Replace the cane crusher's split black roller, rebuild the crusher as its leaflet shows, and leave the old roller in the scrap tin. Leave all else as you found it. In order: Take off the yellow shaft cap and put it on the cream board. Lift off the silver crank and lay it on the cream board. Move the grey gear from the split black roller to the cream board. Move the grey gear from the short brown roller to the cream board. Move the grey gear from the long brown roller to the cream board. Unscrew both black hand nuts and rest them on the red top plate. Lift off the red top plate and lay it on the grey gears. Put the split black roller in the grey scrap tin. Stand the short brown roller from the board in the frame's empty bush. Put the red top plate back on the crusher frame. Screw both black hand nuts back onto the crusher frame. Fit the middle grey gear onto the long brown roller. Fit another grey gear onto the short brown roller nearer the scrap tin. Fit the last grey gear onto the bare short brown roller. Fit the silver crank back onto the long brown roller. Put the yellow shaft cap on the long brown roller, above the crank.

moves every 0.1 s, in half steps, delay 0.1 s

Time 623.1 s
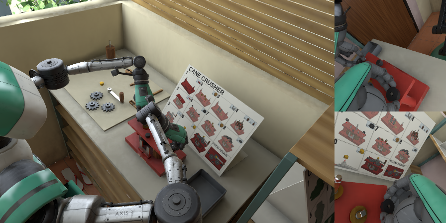C543 R523676394499600499596501526022t516526624i524564625m506564626r490540565l479539559e517622305 L488676433499600500465500594023t515472624i524434625m507435625r490460565l479461559e402637442

R497498499502384499500r500500497l501501497 L495498498501384497500t503487497i499508498m500506498r500500497l501499498
R499498498501390502500i499494498m500492497r500500497 L496498500501390497500r500500497l501500498
R499498498501394502500t500514496r500500497l500500498 L497498499499394498500t504488497r500500497l500500498e447448510
R499498498501398502500r500500497l500500498 L496500497500398500500r500500497l500500498
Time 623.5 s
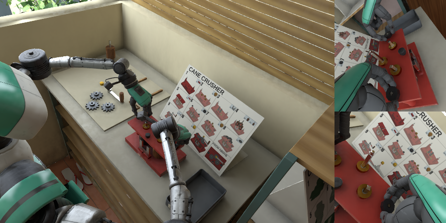C543 R522676394500600498542501591021t516528624i524565625m506564626r490540561l479540555e516629288 L487676434499600500406499535021t513471624i524434625m506436625r490460561l479460555e381631451

R499498498502400504500 L496498497500400500500
R498500501502400504500t499514496r500501498l500501498 L496500497503400501500r500499497l500499498e513466491
R498500501501392502500 L499500498503392501500
R497500499501386502500 L499500498503384501500
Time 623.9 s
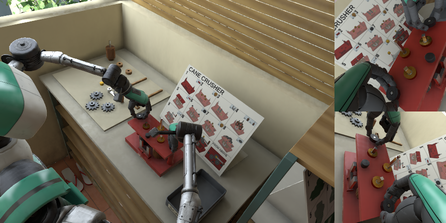C543 R523676394500600499474501597021t516528624i524565625m506564626r490540558l479541553e517631292 L487675433499600499406499466021t514471624i524434625m507436625r490459558l479460552e383623449

R497500499500380504500r499501499l500501499 L500498500504380503500
R498500501500380504500 L500498500504380503500t504488497i498509498r499499499l500499499
R498500501499378503500 L502498499504378503500e599476438
R498500501500380500500r500501499l500500499e489490619 L502496499505378502500
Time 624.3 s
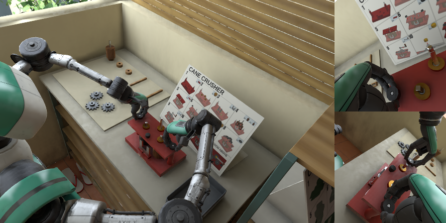C543 R523676394500600500417500555021t516528624i524564625m506564626r490541557l478542552e519633306 L487675433500600498452499412021t515472624i524435625m507437625r490459557l478459552e395620444

R498500501500380500500 L502496499505378502500
R498500501498384501500 L502496499504384503500
R498498501498420501500e479492570 L502496499503420501500
L500496500503464501500
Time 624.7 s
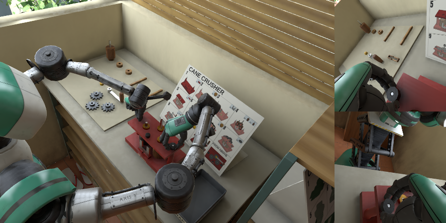C543 R523676394499600501403499476021t516528624i524564625m506564626r490542556l478542551e516632329 L487675432500600499532499405021t514472624i523435625m506437625r490458556l478458551e413620431

L500496500
Lt506486496r500499499
R498500501
R498500501499500498500t499508498i499497499m500496498 Lt503492498i500504499m500503499r500499500
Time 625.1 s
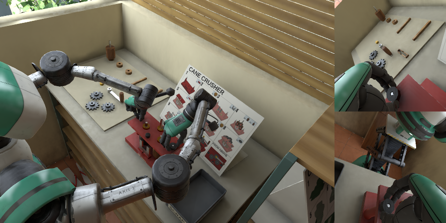C543 R523676394499600500407499462021t516528624i524564625m506564626r490542556l478542551e514631332 L487676432500600500546500411021t514472624i523435625m506437625r490458556l478458551e416622428

R498500501499502498500t500501500i500499500m500499500 L501496502500502500500t500499500i500501500m500501500r500501500e500486496
R498500501499510498500t500499500i500501500m500501500 L501496502500510500500t500501500i500499500m500499500e495478498
R498500501500522500500t500499500i500502500m500502500 L501496502500524500500t500501500i500498500m500498500e488472504
R500500500500546500500t500499500i500502500m500503500 L499498503498548501500t500502500i500498500m500498500
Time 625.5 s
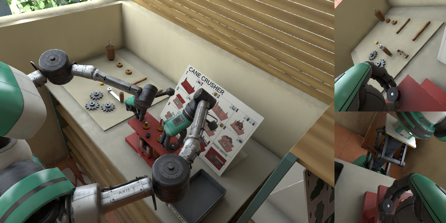C543 R522676394500600500407500464024t517526625i524565625m506564626r490542556l478542551e514631332 L487675432500600500544500410023t514474624i524434626m506436625r490458556l478458551e415620428

R502500499500582500500t500498500i500503500m500503500 L499500503498582501500t500502500i500497500m500497500
R501498497500608500500t499492500i500508500m500509500r500499502l500499501e521504396 L498500501498606501500t500507500i500493500m500491500r500500503l500501501
R500498496500620500500t499492500i500508500m500510500r500498506l501498505 L497500499497618499500t501510500i500492500m500490500r500501504l501502505
R499496498502620499500i500506500l500499504e506494376 L497498499497620499500t501508500r500501507l500501504
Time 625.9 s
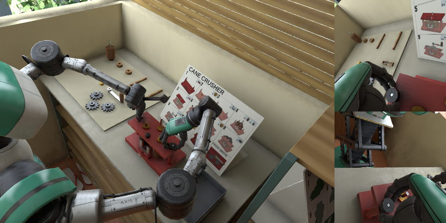C543 R523676394500600499401500513032t516522625i524570625m506569626r490542557l478541551e518632320 L487676433499600500495500400032t514478624i524430626m506431625r490459557l478459551e406616435

R500498500502622499500l500499503 L497500499497620499500t501502500l500501503
R500498500502620499500t500500499r500500502l500500502 L497500499497618499500r500500504l500500502
R501500497502616499500r500500502 L498502501496614497500r500500502e425534538
R499498498502610499500m501500499r500500502l501500502 L501498502498610496500r500500502l500500502
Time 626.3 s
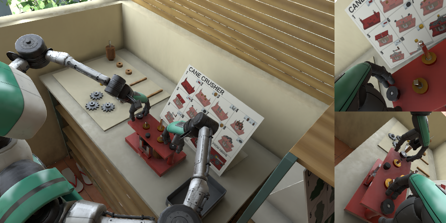C543 R522676394500600499443501582044t515517624i524576625m506577626r490540562l478540556e518631297 L487675433498600500423498436044t515484624i524424626m506424625r490460563l478460556e388618446

R499498498502604499500r500500502 L501498502498606496500r500500502
R500498500502602499500t500500501r500500502l500500502e492486472 L501500502496602497500l500500502
R501498502501600497500r500500502l500500502 L501500502496600497500
R501498502501600497500 L503500501497600499500l501500501e530542497
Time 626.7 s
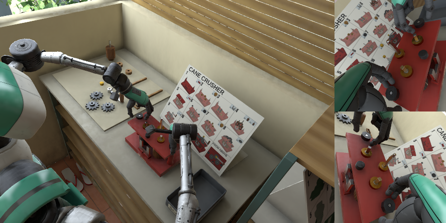C543 R522676394499600499514501599044t515517624i524576625m507577625r490540565l479540558e516630287 L487675433499600501400499505044t515483624i524424626m506424625r490460566l478460558e380626451

R500500500501604497500 L502500499497604499500
R502500499501612497500e512472564 L502500499498610501500
R501498502499616498500 L502500499497618499500l500501501
R501498502499620498500e506464608 L504498498497620499500
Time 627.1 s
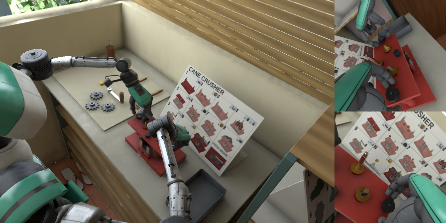C543 R522677394499600500576501565044t515517625i524576625m507577625r490540566l478540559e517626293 L487675433499600501428499570044t515483624i524424626m506424625r490460566l479460559e389635448

R500500500498600496500 L501500497498600501500
R502498499498556496500 L501498497499556503500
L499498498501518502500
hold
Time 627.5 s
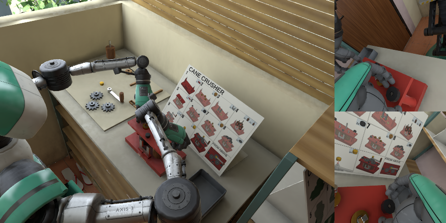C543 R523677394500600501600500505044t515517625i524576625m507577625r490540566l478540559e517621310 L488676433500600499486501599044t515483624i524424626m506424625r490460566l478461560e408636437

hold
hold
hold
Rt500506499i500495500m500496500 Lt500495500i500506500m500505500
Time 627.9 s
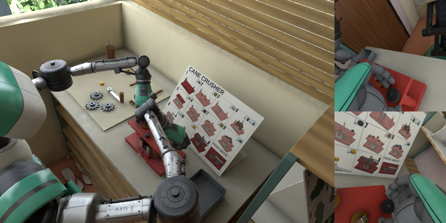C543 R523676394500600500600500505044t515517625i524576625m507577625r490540566l478540559e517621310 L487675433500600499487500599044t515483624i524424626m506424625r490460566l478461560e409636437

R497500499498498501500t500511499i500490500m500490500 L500500500500498500500t500489500i500512500m500511500
R497500499500494500500t500512499i500488500m500489500 L498500501500494500500t500488500i500513500m500512500
R500500500500490500500t500510500i499489500m500489500 L498500501500490500500t500489500i500507500m500511500
R502498499500484500500t500497500i499495500m500496500 L498500501500482500500t500501500i500502499m500505500
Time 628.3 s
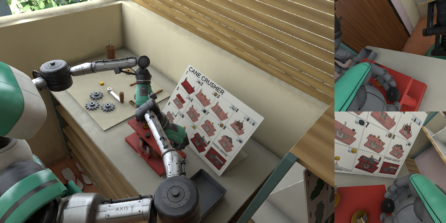C543 R522676394500600500600500506026t515526624i524567625m507568625r490540566l478540559e517621310 L487675433500600500485500599025t515474625i524434626m506433625r490460566l478461560e408636437

R500498500500470500500t500501500i499498500m499500500 L500500500500470500500t501496498i499505498m500502498r500500499l501500499e464496526
R500500500500436500500t500508498i499497499m500499499r500500499l501500499e502512440 L498500501503436501500t502490497i499507498m499504497r500500497l501499498
R497500499500404500500t501514497i499494498m500497499r500500497l501500497 L497500504503404501500t502484496i499508498m499506497l501500497
R496496497501386502500t501515496i499493497m500495498 L496498502502386499500r500500497l501500497
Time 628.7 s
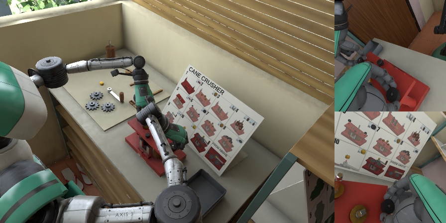C543 R523677394499600499592501538023t516526624i523564626m506565625r490540566l479540559e517624299 L487675433499600501454499589022t515473624i524436626m506435625r490460564l479461558e396635445

R498498496501384502500t499515496i499492498m500493498r500500497l500500497 L496500502499384498500t501487497i498509498r500500497e406470537
R501498497501392502500t498513496m500492497r500500497l500500498 L496500502499390498500t502488497r500500497l500500498e427444521
R502498499503400501500t498512497i499491498r500500497l500500498e494514463 L496500502501398497500r500500497l500500498
R502498499501402502500r500500497l501501498 L496500502502402499500i498510497r500500497l500500498
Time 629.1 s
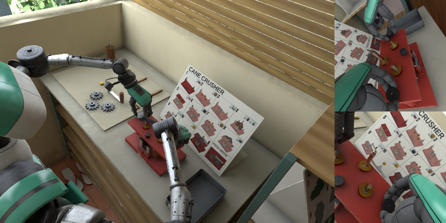C543 R522676394500600499540501592021t517529624i524564626m507565625r490540561l479540555e516629287 L487675433499600500405499532021t514471624i524435626m506435625r490460561l479461555e381626450

R502498499501404502500 L496500502503404501500
R500498500501402502500t498513496r500501497l500501498 L498500501501402502500r500499497l500499498
R500498500501396502500 L496500502501394502500
R500500500501386502500 L496500502503386501500
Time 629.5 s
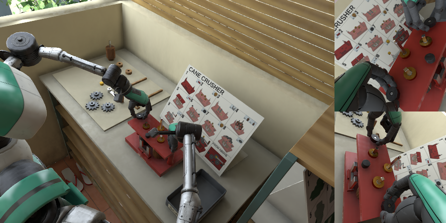C543 R522676394500600499473501596021t517528624i524563626m507565625r490540558l479541553e517631292 L487675433499600499406499466021t515471624i524435626m506435625r490459558l479460553e383615447

R500500500500380504500r500501499l500501498 L498500501505380502500r500499499l500499499
R500500500500378504500 L499498503504378503500
R499500503499380503500 L499498503504378503500e595490440
R499500503498380501500t497513497i499493498r499501499e489492624 L498498501504380503500r499499499l500499499
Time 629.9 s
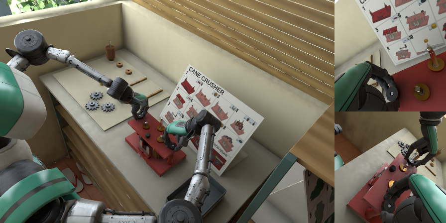C543 R522676394500600500417500555021t516528624i524563626m507565625r490541557l478542551e519633306 L487675433500600499452499412021t515472624i525436626m506436625r490459557l478459551e395611440

R499498503498378501500 L500496500504380503500
R497498504498384501500e472490605 L500496500503386501500
R496500502498420501500 L499496498503422501500
R496498502498464501500 L499496498503466501500
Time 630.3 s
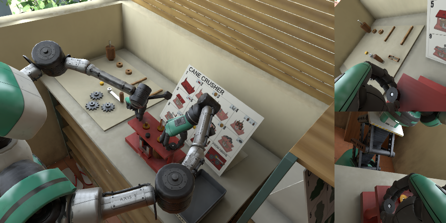C543 R523676394500600500405500469021t516528624i524563626m507565625r490542556l478542551e515631331 L487675432500600499540499408021t514473624i524436626m505436625r490458556l478458551e415615426

Lt503488497i498507498m501504499r500499500
Lt503487496i498508497m501504498
Lt503486496m501505498
Rt498507498i499496499m500496499 L498498501500502500500t501493499i499505499m500503499e497508506
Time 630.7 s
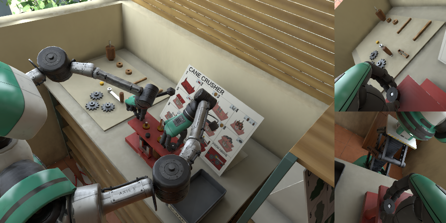C543 R523676394499600500408499462021t516528624i524563626m507565625r490542556l478542551e515632332 L487675432499600500547500412021t514472624i524436626m506436625r490457556l478458551e416616425

R496500502500502500500t500501500i500499500m500499500 L498498501500504500500t500499500i500501500m499501500e498510508
R496500502500510500500t500499500i500501500m500501500 L498498501500510500500t500501500i500499500m499499500e492506511
R496500502500524500500t500499500i500502500m500502500 L498498501500522500500t500501500i500499500m500498500
R496498502500548500500t500499500i500503500m500502500 L499498503500546500500t500502500i500498500
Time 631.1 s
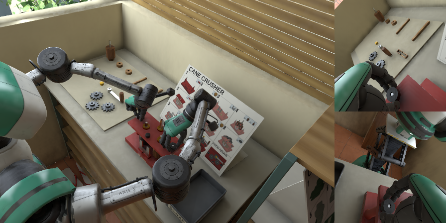C543 R523676394500600500407500464023t516526625i525564626m507566625r490542556l478542551e515632332 L487675432499600500544500410024t515474625i525435626m505435625r490457556l478458551e416617426

R498500501499580498500t500498500i500502500m500503500e518500432 L499500503497582499500t500502500i500497500m500497500
R499500498499606498500t499493500i499509500m500507500r500499502l500499501 L498502501497608499500t500507500i500491500m500493500r500502503l500501501
R499498498500620500500t499490499i499510499m500509500r500498506l501498505 L496500500497618499500t500510500i499490500m500491500r500501504l501502505
R499498498500622500500t499494500m500506500l500498504e506496376 L497500499497620499500t500507500r500503504l500501504
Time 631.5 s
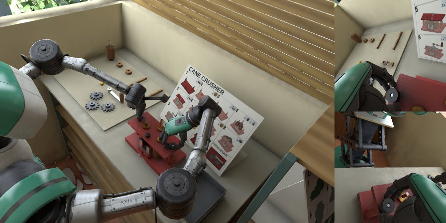C543 R522676394501600499403501523035t516521625i524571626m507572625r490541557l478541551e519632314 L487675433499600500485500401036t515480625i525428626m506429625r490458557l478459551e401614438

R501498497502622499500l501498504 L497500499497620499500t500502500r500501505l501502504
R499498498502618499500i500501500m499501500r500500502l501498503 L499502498497620499500r500500504l501501505
R499498498502614499500r500500502 L499500498496616497500t500498500r500500504e423534539
R500498500502610499500r500500502l500500502 L500500500496610497500l500500502
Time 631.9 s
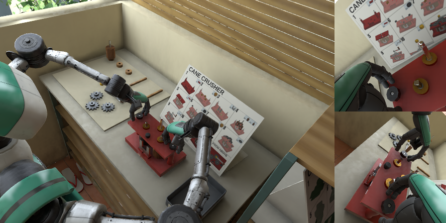C543 R522676394500600498452501587044t515517625i524576625m506576625r490540563l479538557e517631293 L487675433498600500417499444045t515484625i524423626m506424625r490459563l479461558e384619448

R500496500504606498500r500500502 L500498500498604496500i500501500r500500502l500500501
R500498500504602498500r500500502 L501500502496602497500
R500498500502600499500l500501501 L501500502496600497500r500500501
R500500500500600500500e503480519 L503502501497600499500
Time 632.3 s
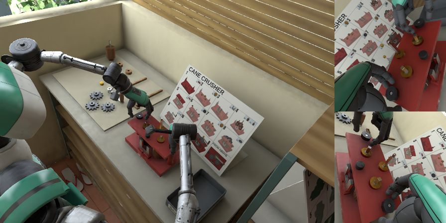C543 R522676394500600499514501599044t515517625i524576625m506576625r490540565l479538558e516630287 L487675433499600501400499505044t515483625i524424626m506424625r490460565l479461559e380626450

R501500502499604498500 L502500499497604499500
R503498501498612496500 L502500499497612499500
R501498502498618496500e511466592 L502498499497618499500
R500500500498620496500 L504500498497620499500
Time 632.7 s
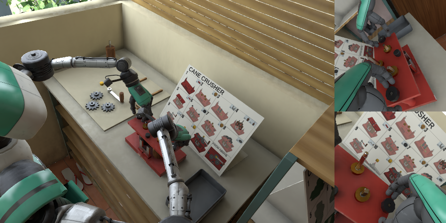C543 R522676394498600500582501557044t515517625i524576625m506576625r490540566l478539559e517624298 L487675433500600500436499577043t515483625i524424626m506424625r490460566l479461559e395637446

R502498499498600496500 L503498496498600501500
R500498500499556498500e498486556 L500498496498556501500
R499498498499520498500
hold
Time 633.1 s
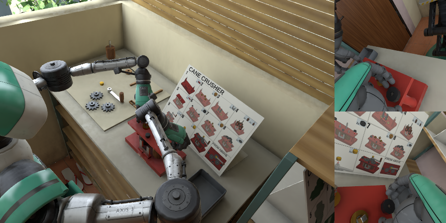C543 R523676394499600501600501505044t515517625i524576625m506576625r490540566l478539559e517621310 L488675433500600499487501599043t515483625i524424626m506424625r490460566l479461559e409637437

hold
hold
hold
R500500500500498500500t500506500i500496500m500495500 L500500500t500494500i500506500m501505500
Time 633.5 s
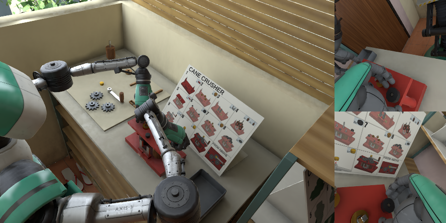C543 R522676394500600500600500504044t515517625i524576625m506576625r490540566l478539559e517621310 L487675433500600499487501599043t515483625i524424626m506424625r490460566l479461559e409637437

R500498500t500512500i500490500m500489500 L500500500502498499500t500489500i500512500m501511500
R500498500500494500500t500513500i500489500m500488500 L500500500502494499500t500488500i500514500m500512500
R500498500500490500500t500511500i500489500m500489500 L500500500500490500500t500489500i500507500
R500498500500482500500t500500499i500495500m500494500 L500500500500482500500t500501499i500503499m500506499
